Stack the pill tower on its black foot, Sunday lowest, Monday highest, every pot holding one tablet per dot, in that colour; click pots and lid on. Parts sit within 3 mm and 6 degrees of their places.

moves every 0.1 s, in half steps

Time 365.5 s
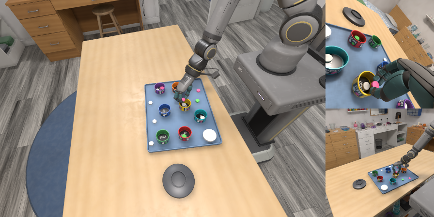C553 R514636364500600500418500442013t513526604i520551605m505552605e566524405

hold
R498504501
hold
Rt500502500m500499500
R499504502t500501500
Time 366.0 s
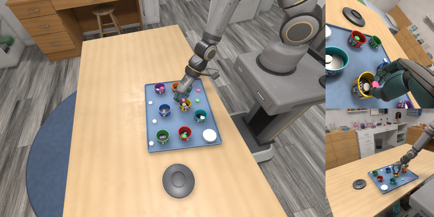C553 R514636363500600500418500442013t513526604i520551605m505552605e566524405

R499506502t500499500i500501500m500501500
Rt500499500i500502500
R501504504t500498500i500503500m500502500
R512496518500498500500t500497500i500503500m500503500
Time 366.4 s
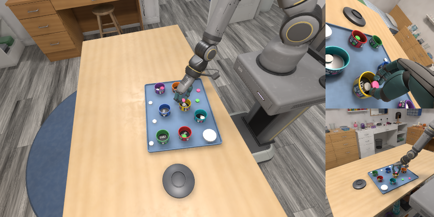C553 R514637363500600500418500442016t513525605i520553605m505553605e566524405

R528490534500494500500t500494500i500506500m500506500
R549492556501482498500t500494500i500507500m500507500
R564498570499468498500t500495500
R572504581499458498500
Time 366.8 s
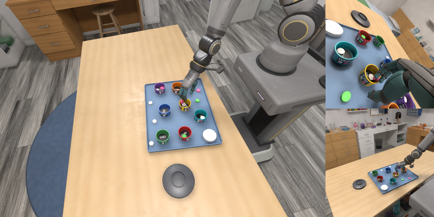C553 R521636370501600500423501436029t513519605i520560605m505560605e572524415

R570504582500456500500
R558500577499466504500m500501500
R545500565501478504500
R528500544
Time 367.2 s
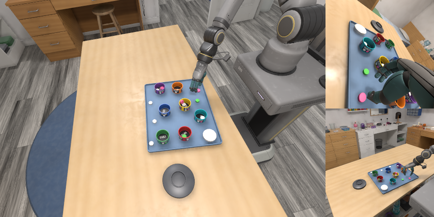C553 R531636380501600500437500423031t513517605i520561605m505561605e590539442

hold
hold
hold
hold
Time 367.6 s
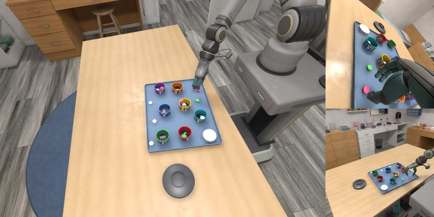C553 R534636384500600500439500421031t513517605i520561605m505562605e595542444

hold
R495526505t500506500i500496500m500495500
R494548507m500490500
R494558507i500496500m500496500
R494552507t500505500i500496500m500495500
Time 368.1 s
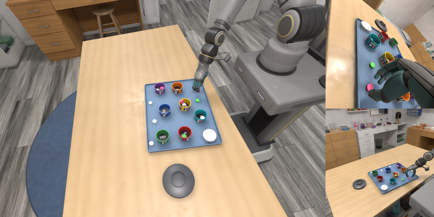C553 R534641384500600500439500421021t513522605i520557605m506555605e590543444

R496534507t500504500i500496500m500497500
R496520507i500496500
Rt500503499i499499500
Rt500504499i499499500
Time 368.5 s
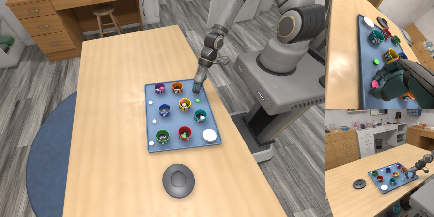C553 R534645384500600500439500421014t513526604i520553605m505552605e587543443

R495506505501500498500m500499500
hold
hold
hold
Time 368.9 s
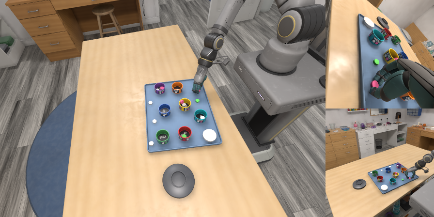C553 R534645384501600501439501421013t513526604i520553605m505552605e587543443

R495492488
R492480469
R486466436500498500500i500499500
R484458411500496500500m500498499
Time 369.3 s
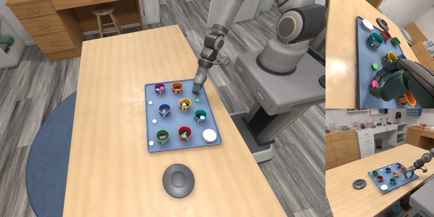C553 R533643380501600501439501421013t513527604i520554605m505552605e583538438

R481458392498494501500
R479460381498494501500
R480466379498494501500
R481474381498494501500
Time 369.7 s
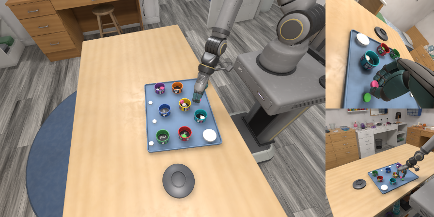C553 R531636362501600500441501419013t513527604i520553605m506552605e572527420

R482490402
R486506428
R490510458
R492508481
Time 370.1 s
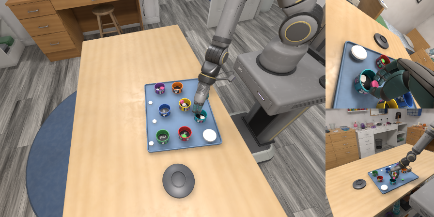C553 R529636348500600500443500418013t513527604i520553605m506552605e566524406

hold
hold
hold
hold
R497504503t500501500m500499500
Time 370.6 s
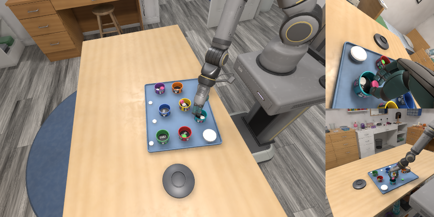C553 R528636347500600500443499418013t513527604i520553605m506552605e566524405

R497506503t500501500i500499500m500499500
Rt500499500i500501500m500501500
R497502505t500498500i500502500m500502500
R498494524501496498500t500497500i500503500m500503500
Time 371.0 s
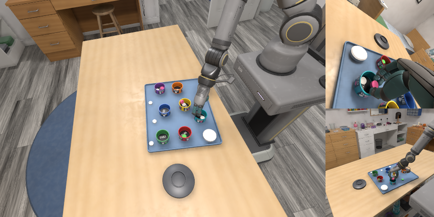C553 R529637348500600500443499418015t513526604i520554605m506553605e565525405

R502490546501492498500t500497500i500504500m500503500
R507494576501484498500t500493500i500507500m500508500
R509500600501478498500
R504502602500478500500t500495500
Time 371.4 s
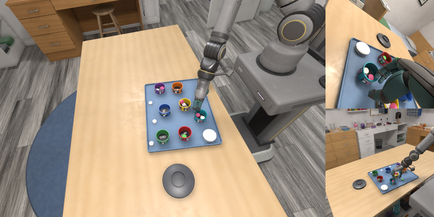C553 R530636355501600500447501415025t513521605i520559605m506558605e570531422

R499500593499482502500i500501500
R497500565
R496502538499494502500
hold
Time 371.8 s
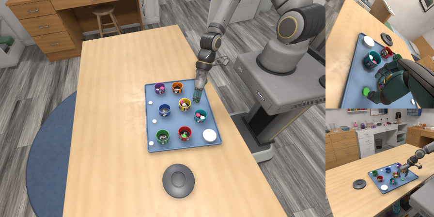C553 R531636368500600500456500410031t512517605i520562605m506561605e580544440

hold
hold
hold
R495526505t500502500i500499500m500499500
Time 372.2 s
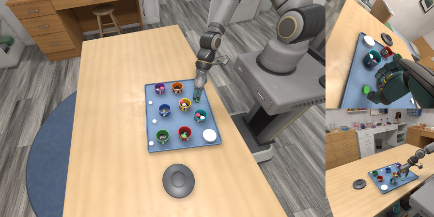C553 R531636369500600500456500410031t512517605i520562605m506561605e581545441

R494548507502500499500t500506500i500495500m500495500
R494558507i500495500
R494552507t500505500i500495500m500495500
R495534505t500504500i500494500m500495500
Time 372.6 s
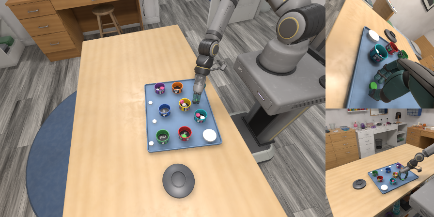C553 R531644369501600501456501410020t513523605i520556605m506556605e576546439

R495520505t500500499i500499500m500499500
Rt500503499i500498499m500498499
Rt500503499i500498499m500498499
Ri500498500
